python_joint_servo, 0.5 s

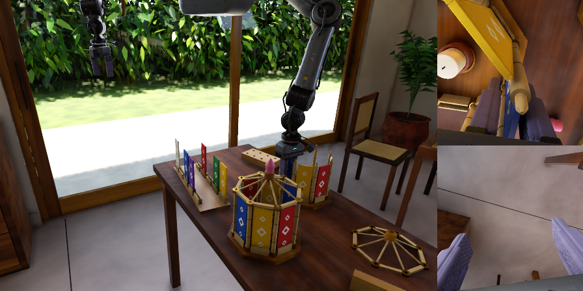R joints -44 114 2 121 -43 -6 129, 311 -435 418, 0 0 -100, 0 100 0, 94. L joints 17 60 -76 70 -30 -11 -32, 242 492 118, 0 0 -100, 86 -51 0, 24. Torso joints 773. Base. Camera 1157 772 600, -78 -50 -38, -54 84 1
right.servo_j([-0.774, 1.996, 0.031, 2.118, -0.742, -0.101, 2.254])
right.gripper.move(0.094)
left.servo_j([0.296, 1.047, -1.330, 1.224, -0.518, -0.198, -0.554])
left.gripper.move(0.024)
torso.move(0.773)
base.move(0.000, 0.000, 0.000)

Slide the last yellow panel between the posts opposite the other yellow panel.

right.servo_j([-0.775, 1.996, 0.031, 2.117, -0.741, -0.101, 2.253])
left.servo_j([0.296, 1.131, -1.311, 1.354, -0.550, -0.232, -0.516])
